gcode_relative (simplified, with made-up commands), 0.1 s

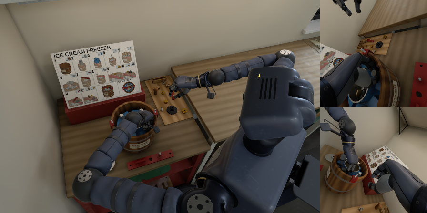R 450 -200 303, 35 24 -90, 74 52 43, 6, tips 15 32 125, 15 62 126, 6 44 74, -10 40 66, -22 39 59. L 484 -46 162, 2 -2 -100, -25 97 -3, 16, tips 14 -31 124, 24 -62 125, 6 -62 125, -10 -42 58, -21 -41 52. Base. Camera 105 395 1063, 36 -51 -78, -77 -64 6

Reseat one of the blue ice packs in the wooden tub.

T1 G91 G1 X0.0 Y0.0 Z0.0 A0.0 B0.0 C0.0 S6.3
T2 G91 G1 X0.0 Y0.0 Z0.0 A0.0 B0.0 C0.0 S1.3
T2 M100 (ring) 0.1 0.5 1.1
